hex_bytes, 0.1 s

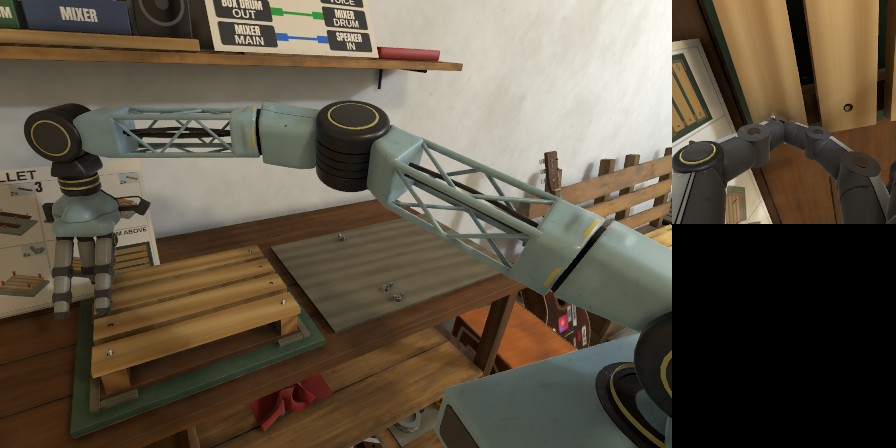R -432 434 597, -1 100 1, 24 1 -97, 0, tips 0 -10 172, 30 116 164, 0 6 174, -30 117 163. Base. Camera 546, 3 45 89, 100 -6 0

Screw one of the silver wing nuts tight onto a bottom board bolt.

7FE7F97FE7F97F9A1AFFF8007D18228007E781480083282C8007E5816800800800
